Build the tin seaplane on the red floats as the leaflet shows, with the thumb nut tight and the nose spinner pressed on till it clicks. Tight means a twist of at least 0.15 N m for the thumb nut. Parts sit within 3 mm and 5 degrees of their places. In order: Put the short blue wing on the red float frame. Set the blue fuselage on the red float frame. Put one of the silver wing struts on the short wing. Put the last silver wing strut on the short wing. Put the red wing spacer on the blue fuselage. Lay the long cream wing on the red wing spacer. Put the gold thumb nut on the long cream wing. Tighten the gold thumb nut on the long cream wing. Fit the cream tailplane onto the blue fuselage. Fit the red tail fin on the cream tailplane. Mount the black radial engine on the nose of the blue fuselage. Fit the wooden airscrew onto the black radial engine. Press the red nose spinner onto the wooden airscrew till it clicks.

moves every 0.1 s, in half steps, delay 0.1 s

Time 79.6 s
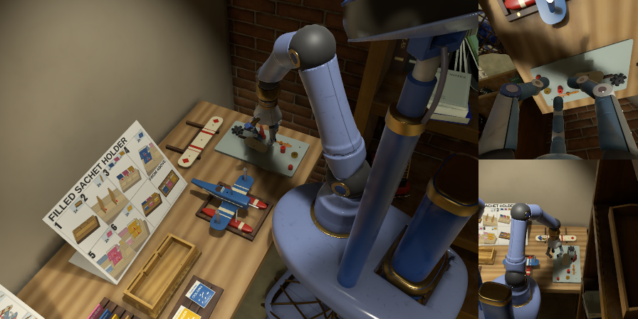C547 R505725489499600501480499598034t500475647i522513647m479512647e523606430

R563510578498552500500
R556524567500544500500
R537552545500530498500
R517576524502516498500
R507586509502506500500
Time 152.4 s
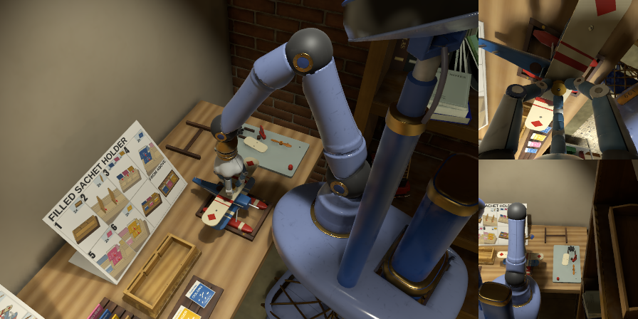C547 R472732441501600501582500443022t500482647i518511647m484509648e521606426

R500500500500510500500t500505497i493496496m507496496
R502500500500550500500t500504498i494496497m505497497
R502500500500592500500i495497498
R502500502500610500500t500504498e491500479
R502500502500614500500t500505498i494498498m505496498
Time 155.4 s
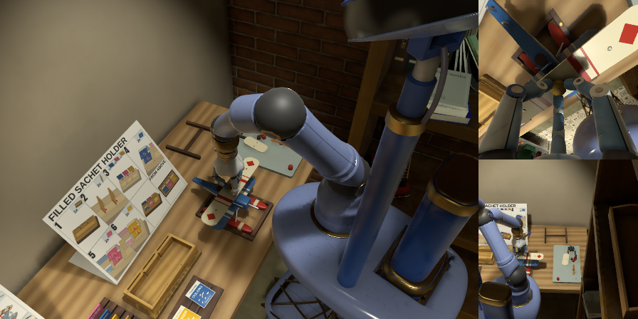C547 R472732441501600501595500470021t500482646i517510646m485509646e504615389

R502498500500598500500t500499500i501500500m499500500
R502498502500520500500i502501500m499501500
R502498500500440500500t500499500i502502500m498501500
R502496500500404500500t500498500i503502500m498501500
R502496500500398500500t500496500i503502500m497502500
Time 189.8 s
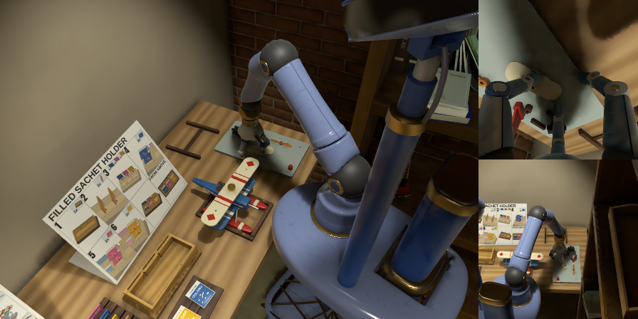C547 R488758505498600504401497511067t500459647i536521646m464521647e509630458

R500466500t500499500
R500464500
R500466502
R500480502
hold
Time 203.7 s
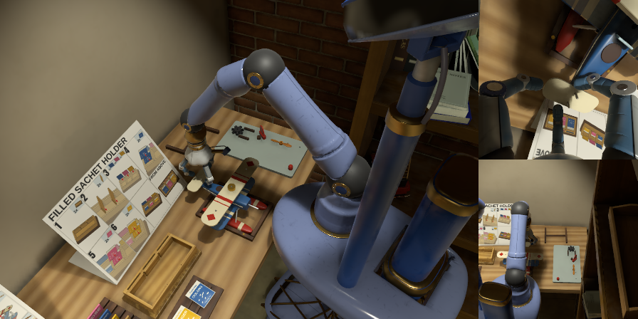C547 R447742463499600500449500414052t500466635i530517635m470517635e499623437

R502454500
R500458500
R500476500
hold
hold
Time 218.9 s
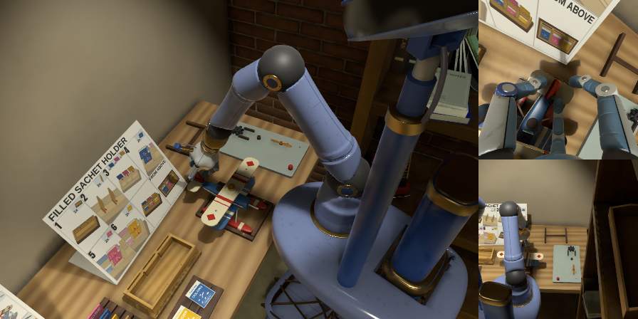C547 R443733459460590515547506588042t500471646i525514646m475515646e507612421

R513444533507482491500t500488500i511506500m490506500
R523458563510466484500i509505500
R535478590513452478500
R539492606513442476500e480520545
R541496609513438476500
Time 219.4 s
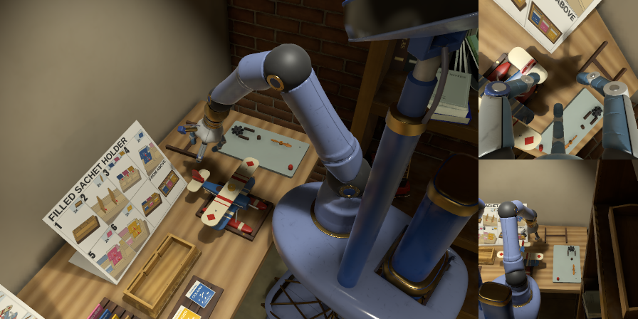C547 R451722478470595511511492599067t500458646i536521647m464521646e508611421

R544498611511436476500
R544500613509436477500
R542502611507436477500
R542500611505434479500
R542500611501434480500
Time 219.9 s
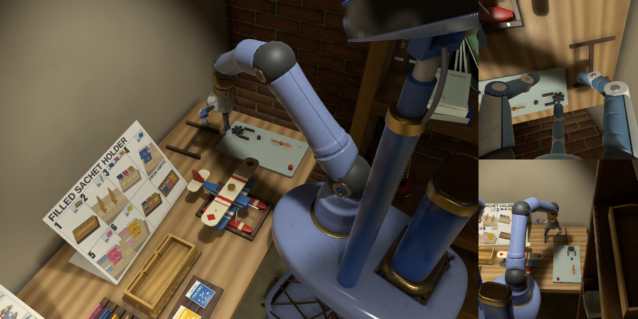C547 R462722506485599506454488588067t500458646i536521647m464521646e504619437

R541504607499436482500
R538518596500444484500
R531534578500454488500
R520560556499466492500
R511582533499480496500
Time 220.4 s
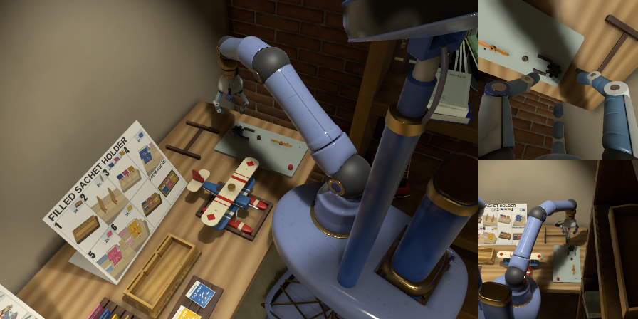C547 R473728532499600500414499552067t500458646i536521647m464521646e504636460

R504594514502490500500
R501592504e484544514
R500572500
R498546498
R500522498
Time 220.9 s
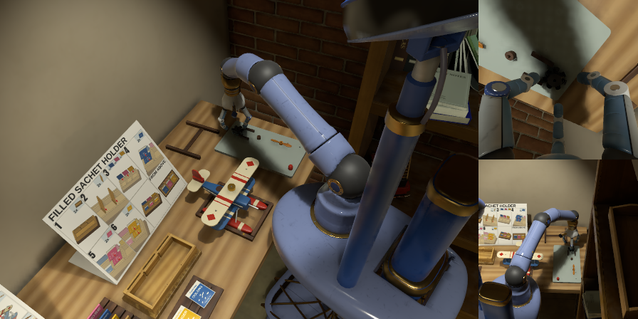C547 R474751535500600500411500546067t500458646i536521647m464521646e501652468

hold
hold
hold
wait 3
R498514498500502498500
R498528498
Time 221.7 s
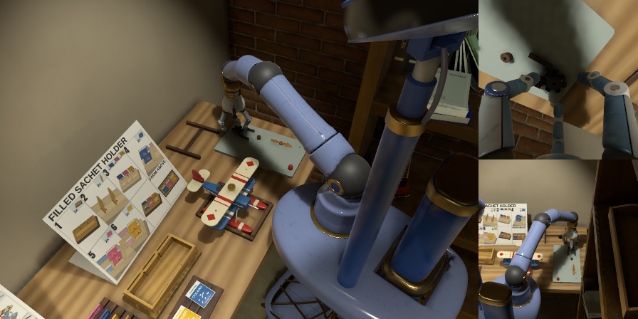C547 R474752535500600501411499546067t500458646i536521647m464521646e501652468

R498534500
R500530500
R500516500
hold
hold
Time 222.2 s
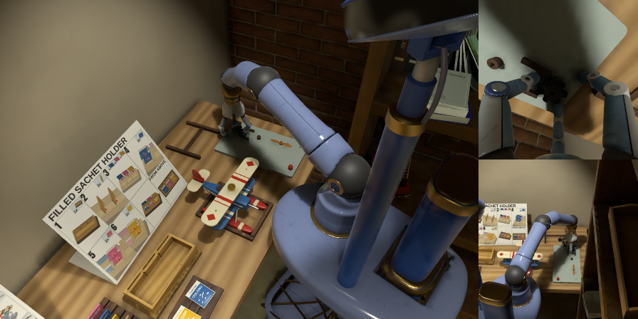C547 R473759535501600500412500547067t500458646i536521646m464521646e500656469

Rt500502500i498499500m502499500
R500500498498500500500t500505500i496498500m504498500
hold
R500500500500500500500t500505500i496498500m504498500
Rt500505500i496498500m504497500
Rt500505500i496498500
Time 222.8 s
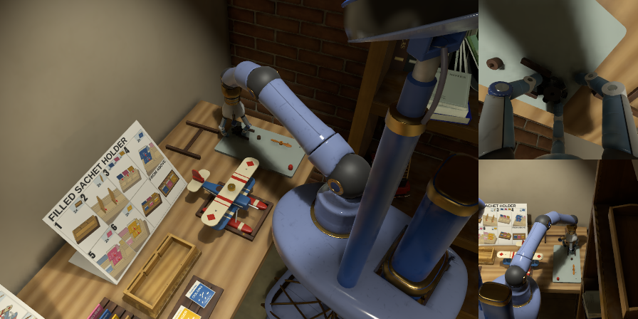C547 R473759534500600500412501547059t500463646i533519647m468519646e500657469

Rt500499500i496498500m499500500
Rt500499500i496498500
Ri496498500
Ri496498500
Ri496498500
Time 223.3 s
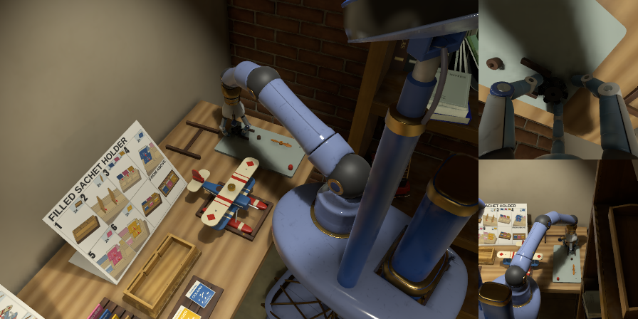C547 R473759534500600500412501547054t500464647i527516646m468519646e500657469

Ri496497500
Ri496497500
Ri496497500
Ri496498500
Ri496498500
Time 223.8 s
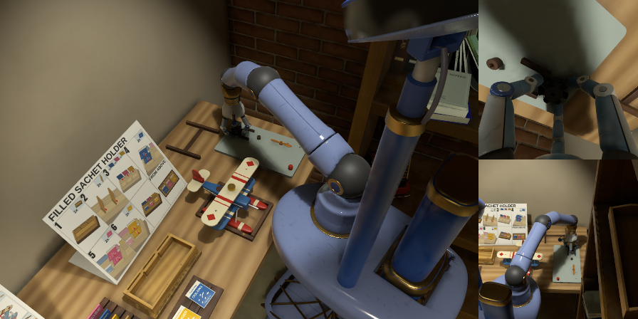C547 R473759534500600500412501547049t500464647i521512647m468519646e500657469

Ri496498500
Ri495498500
Rt500503500i497499499m502499500
Rt500506499i494496497m507496499
Rt500509497i490494494m511493497
Rt500509497m511493496
hold
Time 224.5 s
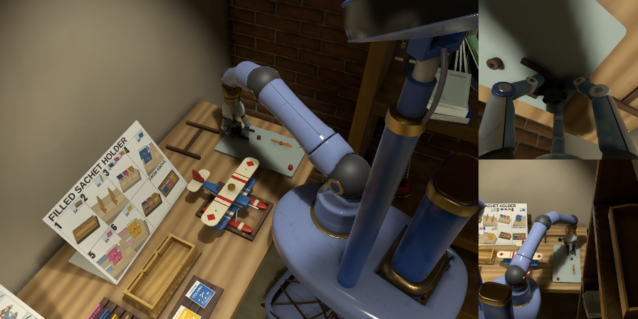C547 R473759534500600500412500547044t500466647i517510646m469518646e500657469

Ri491495496m511494497
R500500500m510494497
hold
hold
R500484500
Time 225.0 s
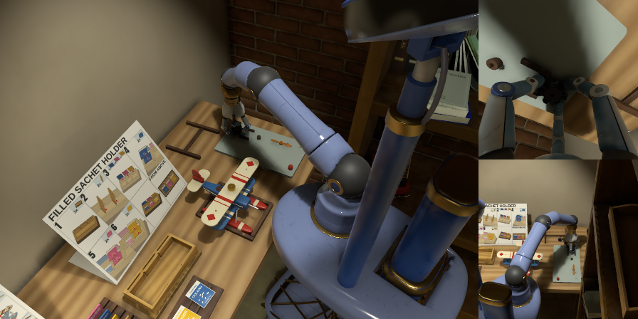C547 R473759534500600500412501547043t500466646i517510646m469518646e500657469

R500468498500502500500
R494456489500514500500
R487446478500530500500
R479442463500546500500
R473442453500558500500
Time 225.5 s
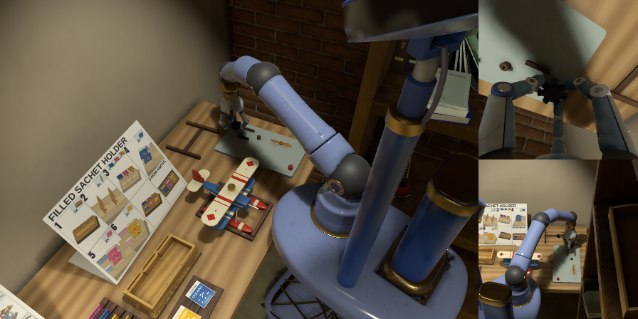C547 R472750532500600500418500557043t500466646i517510646m469518646e499650465

R476448455500556498500
R478456461500550498500
R484468472500536500500
R489480481500522500500
R497490490500512500500
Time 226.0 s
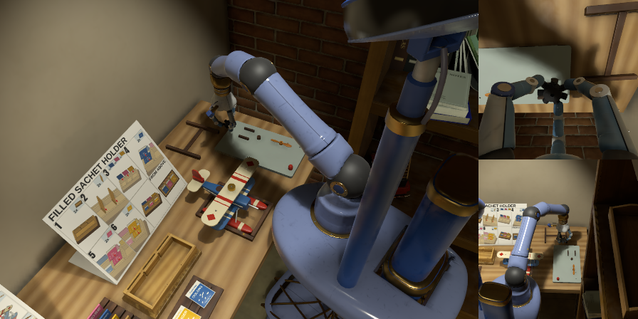C547 R465737521500600500453500588043t500466646i517510646m469518646e496639454

hold
R500498500498500498500
hold
hold
hold
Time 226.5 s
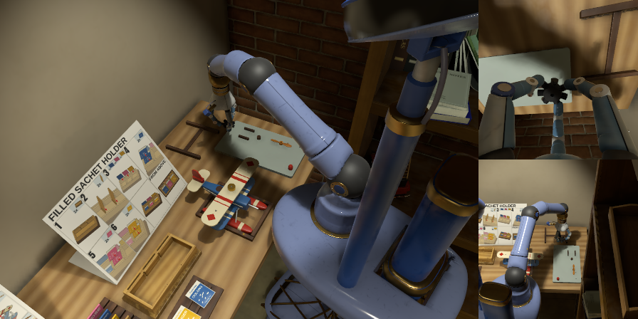C547 R465736519501600499458501591043t500466646i517510646m469518646e495639453

B494499500
Ri492496497m510493497 B484496500
B473493500
R504498499 B463491500
B454489500
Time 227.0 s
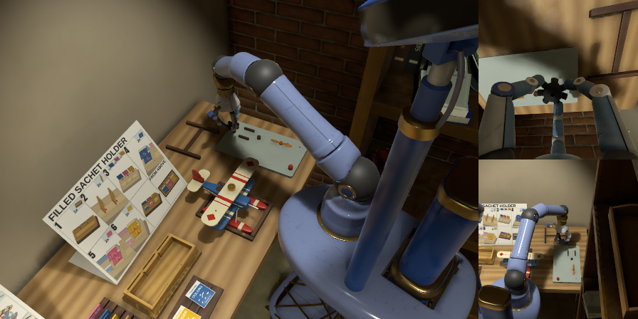C547 R471736516501600499457501591043t500466646i517510646m470518646e501639450

B447487500
B442486499
B439485499
B439485500
B440485500
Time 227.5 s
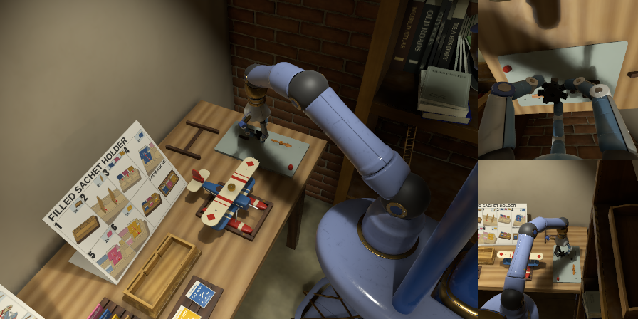C547 R498736502501600499458501591043t500466646i517510646m470518646e528639435

B444486500
B449488500
B456490500
B466491500
B477494500
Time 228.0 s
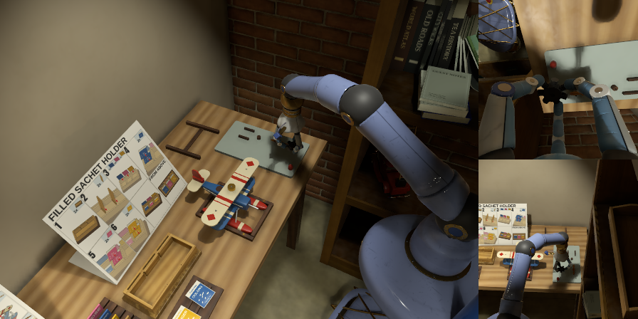C547 R525736487500600499458501591043t500466646i517510646m470518646e555639420

R498502502500500500500 B488497500
hold
hold
hold
hold
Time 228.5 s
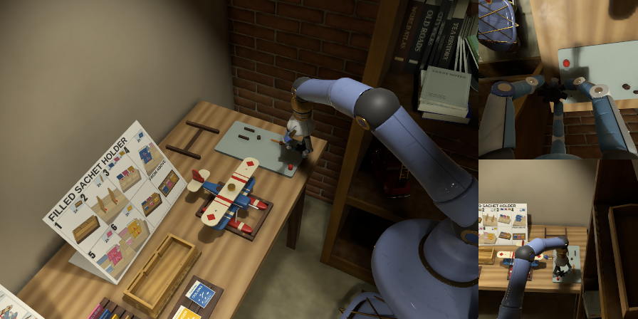C547 R531736484500600499458501591043t500466646i517510646m470518646e561639417

R500500498506506503500
R499500492515512508500
R495500478524514513500
R491500465530516516500
R487502447533516520500
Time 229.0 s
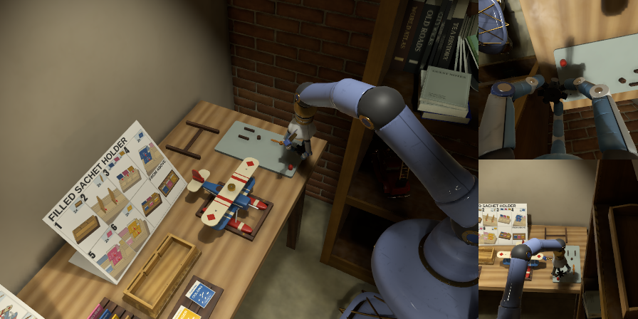C547 R530737482495599510465489593043t500466646i517510646m470518646e561633411

R483504434534512524500
R477508424534506526500
R475510421532502526500
R476510416530498526500
R474510415528492526500
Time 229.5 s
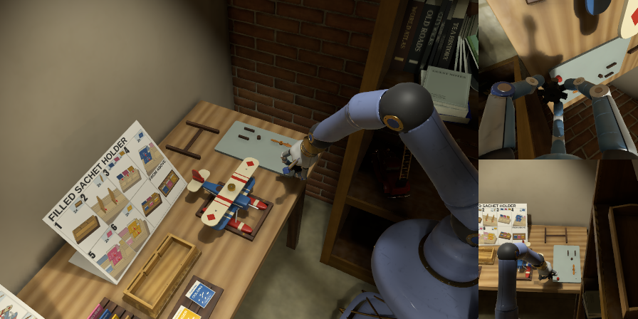C547 R523739462473586544482451585043t500466646i517510646m469518646e569618397

R470510417526488529500
R466510418523486533500
R466512418519484536500e464534515
R465514422517484538500e447550511
R463516426514484540500e438566519
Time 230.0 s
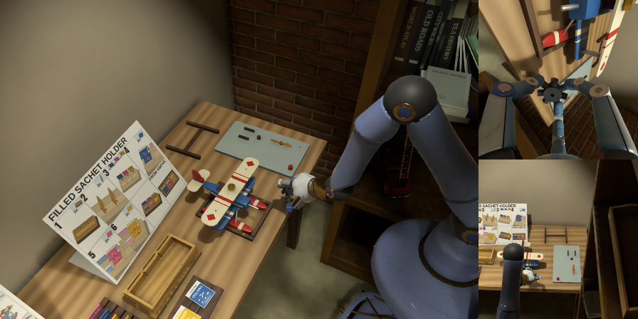C547 R516741442449565556489431571043t500466646i517510646m469518646e567621402

R463516435510486543500
R462516445507486550500
R460516457505488554500
R462516473504492558500
R466514487504494556500
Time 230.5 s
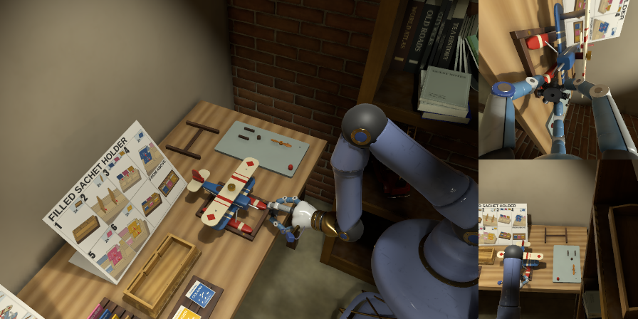C547 R503744424419527552516425564043t500466646i517510646m469518646e547651408

R476510499504496544500
R485506506502498530500
R493504505502498516500
hold
hold
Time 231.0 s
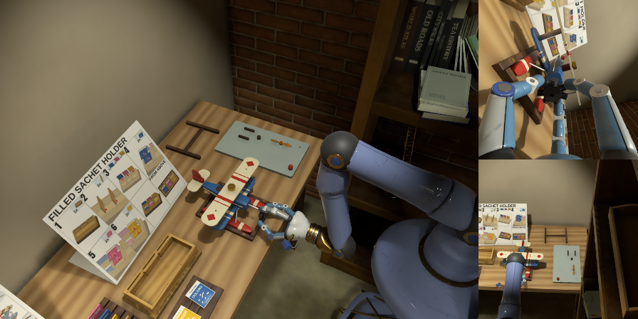C547 R498745423414502550536432564043t500466646i517510646m469518646e543666411

hold
hold
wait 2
R499500510500500502500
R499502520
R498502514
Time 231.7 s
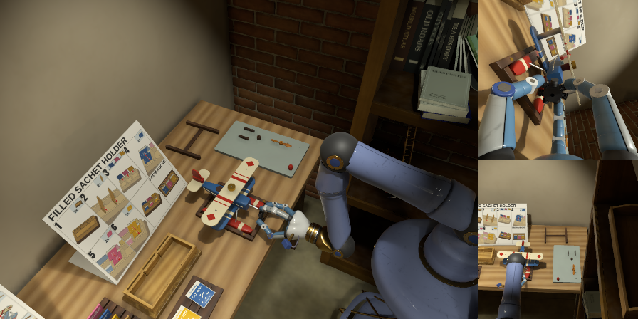C547 R498745425414501550537432563043t500466646i517510646m469518646e543666411

R501500504
Ri492497497m511494497
hold
hold
hold
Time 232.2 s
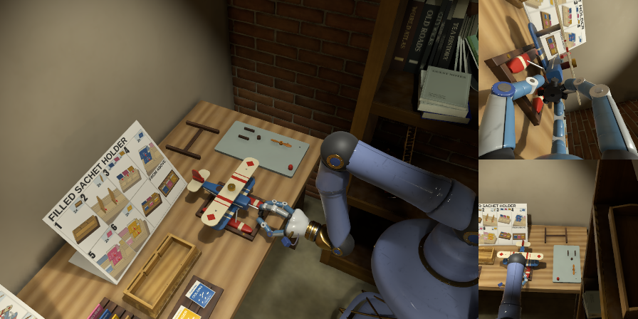C547 R498745426414501550536432563043t500466646i517510646m470518646e544666412

hold
R496500501
R494500503
R494500503
R494498503
R494498503
R494500503
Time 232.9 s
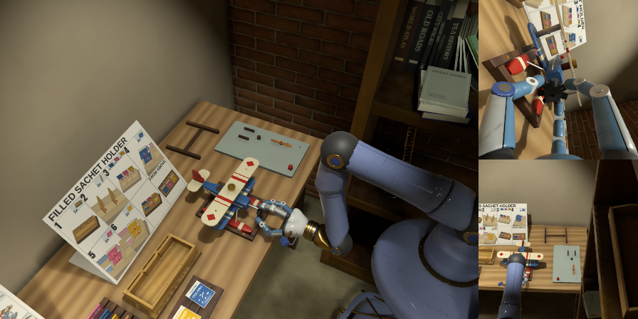C547 R497745427414501550537432563043t500466646i517510646m470518646e544666412

R494500503
R496500503
R498500502
hold
hold
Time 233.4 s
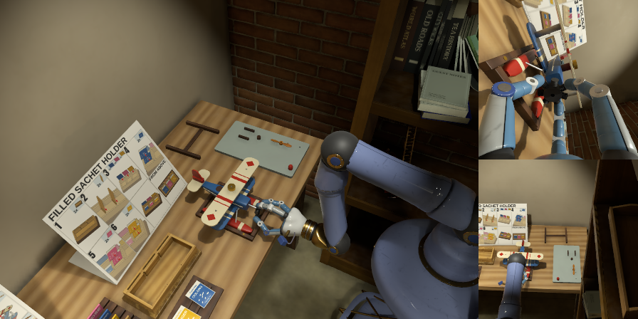C547 R495746427414501550537432563043t500466646i517510646m470518646e544666412

hold
R500498500i492496497m511492497
hold
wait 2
R494500503
R487500508
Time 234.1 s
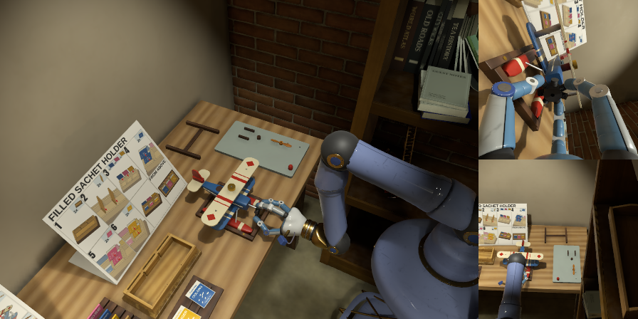C547 R495745427414501550537432563043t500466646i517510647m470518646e544666412

R483500510500498502500
R482500513
R480500513
R481498511
R487498508
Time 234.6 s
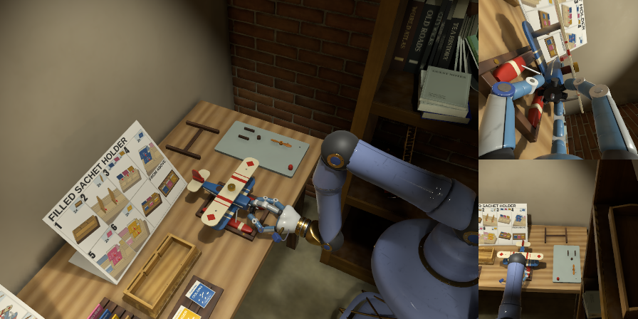C547 R490745431413500550537432564043t500466646i517510647m470518646e544665412

R493500505
R496500503
Rt500506498i494497497m508494497
Rt500502499i498499499m503498499
Rt500499500i501500500m499500500
Rt500499500i501501500m499501500
Rt500498500i502501500m498501500
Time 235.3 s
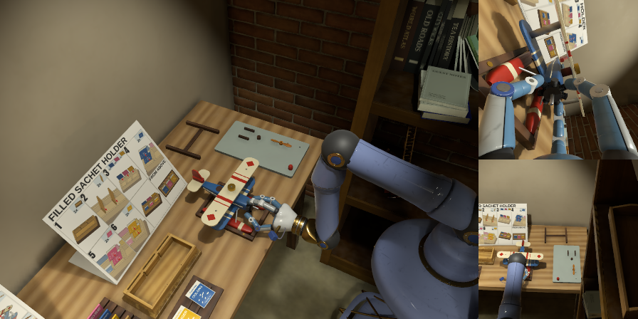C547 R488745432413500550537432564046t500465646i518511647m468519646e544665412

R500500500t500498500i502501500m498501500
Rt500495500i506504500m495502500
Rt500492500i513508500m493504500
Rt500495500i516509500m495502500
Rt500499500m499501500
Rm502499501
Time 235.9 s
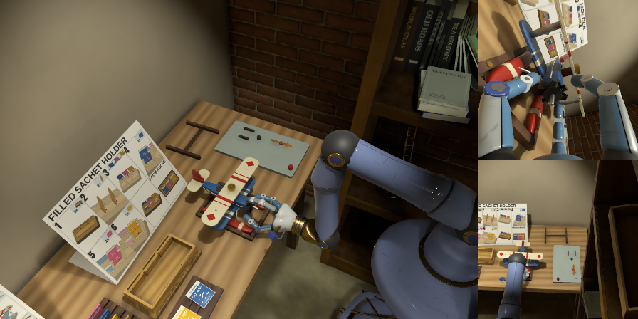C547 R488745432413500550537432564065t500457646i530518647m462522646e544665412

hold
Rm501499500
hold
hold
R517500490
R534498481
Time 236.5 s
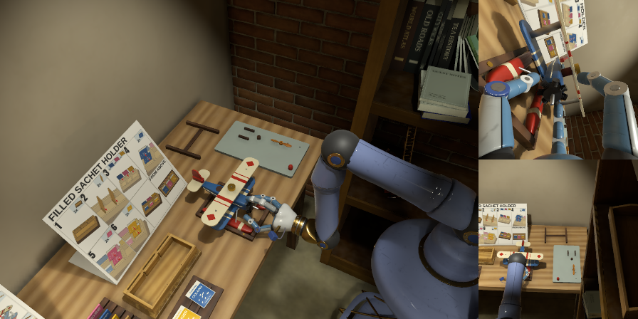C547 R488745432413500550537432564068t500458646i536521647m464521646e544665412

R545492478
R550486481
R541478492
R527476502
R513484504
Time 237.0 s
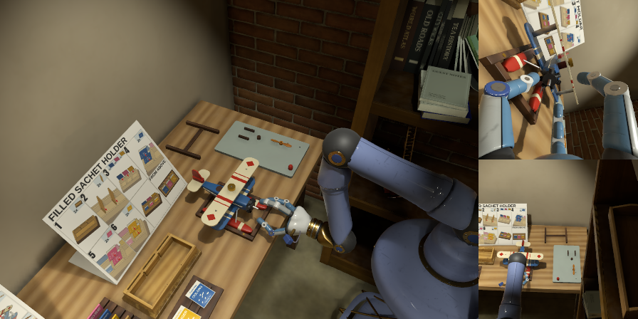C547 R500743427413500550536432564068t500458646i536521647m464521646e545663413

hold
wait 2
Rt500498501i502501501m498501501
Rt500488504i510506503m490506503
Rt500474504i522513503m478513503
Rt500469500i529517499m471517499
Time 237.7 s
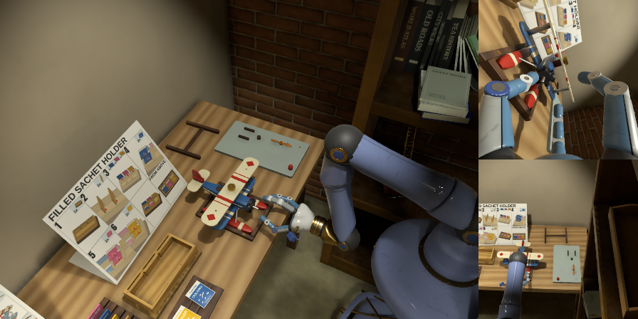C547 R501741427413500550537432564083t500450649i543525649m457525649e546662413

Rt500474497i524514497m476514497
hold
Rt500493498
hold
Rt500499499
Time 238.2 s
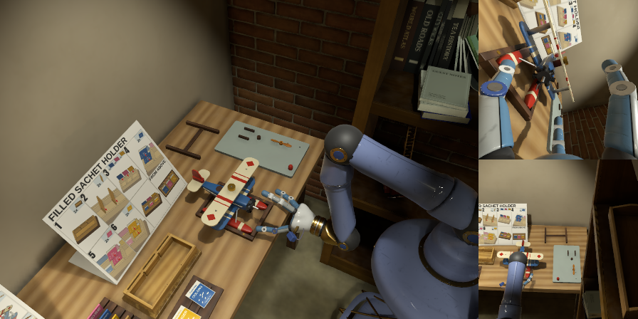C547 R501741427413500550537432564142t500419647i571541647m430541647e546662413

R502498500496500499500t500509500i495497500m505497500
R504494501489500495500t500513500i491494500m509494500
R507490505479500491500t500511500i491495500m510494500
R511486509468500488500t500508499i492495499m509495499
R514482510464502487500t500505499i492495499m509495499
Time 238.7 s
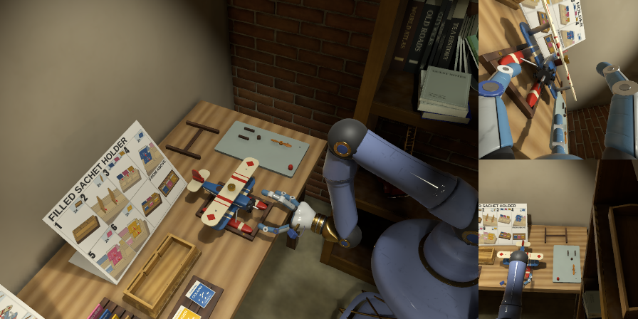C547 R502740428413507549534437569126t500430647i562536647m438535647e548656414

R511480509462504487500t500505500i491495500m510495500
R510482511462504489500t500505500i490495500m511494500
R510482511464506489500t500507500i490494500m511494500
R508482511466508489500t500508500i490495500m510494500
R508482511466510491500t500508500i490494500m510494497
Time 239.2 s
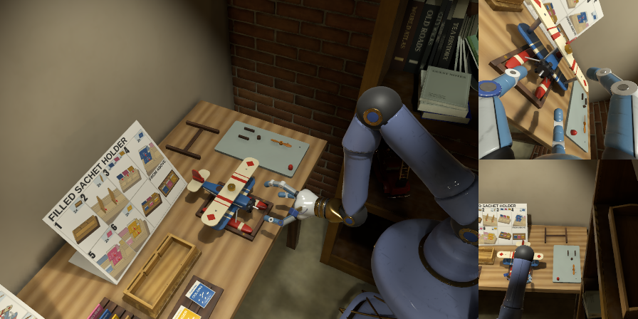C547 R506735431418535545533464587094t500441646i547527647m455526647e566632415

R506484511468512490500t500508500i490494496m510494493
R506484511468514490500t500508500i490494492m510494490
R504484512468514490500t500508500i490494488m511493489
R504484512470514490500t500511495i490494490m504497494
R504484512470516490500t500512491i497498494m503498496
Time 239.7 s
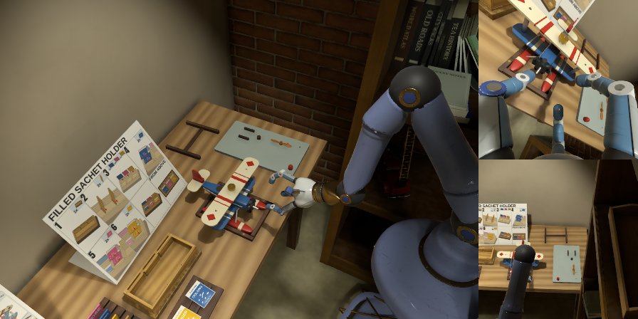C547 R507732433426553541541486590063t500452647i532518639m470517636e576621412

R502484512470518490500t500511488i497498497m503499498
R502486512472520490500t500511492i501501500m500501500
R502486512472520490500t500504500i497498498m503498498
R501486510472520490500t500497503i498499500m501499500
R502486512472520488500t500499498
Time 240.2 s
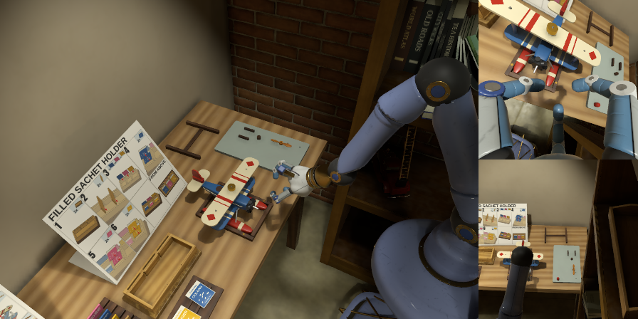C547 R508728437440572535558508581044t500469636i526515632m475515632e585612404

R502488512472522486500t500503496
R501490510474524485500t500505496
R499488508474524485500t500501499i497498499m503498499
R497488510474526485500i500500499m501500500
R497488510476528485500t500501500i501500500
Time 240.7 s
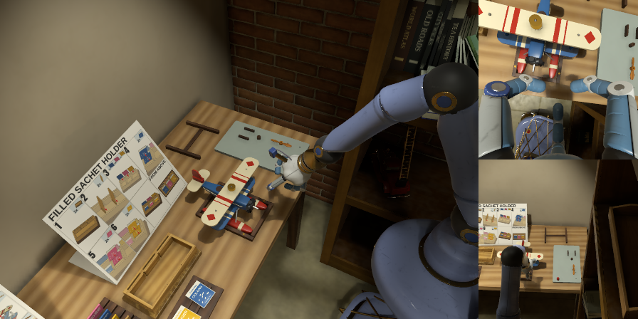C547 R509725439454585527573519565041t500471633i524514633m475514632e581610394

R499490510477528483500m499501501e458514459
R501492510477530481500e460520477
R500492512479530479500m499500500
R497492508479530479500
R499494506479532477500
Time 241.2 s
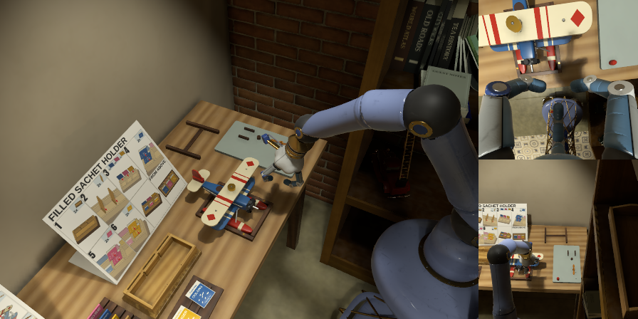C547 R509723441474595515591518538041t500471633i525514632m476514633e570614385

R499496506481532476500
R497498505485530480500
R498500502488524484500
R500500502492516487500
R500500502495508493500
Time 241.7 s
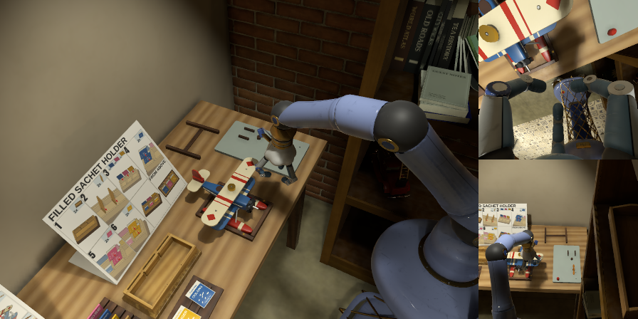C547 R509722442497600502600503507041t500471633i525514632m475514633e558624386

hold
R500500500500500500500
hold
hold
B502500500
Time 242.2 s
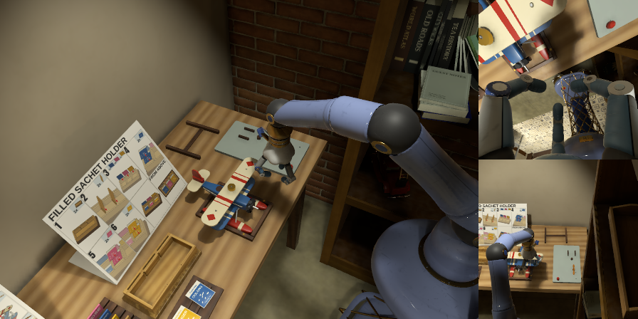C547 R509722442499600500600501505041t500471633i525514632m475514633e557624386

B509500500
B518501500
B526501500
B532501500
B534501501
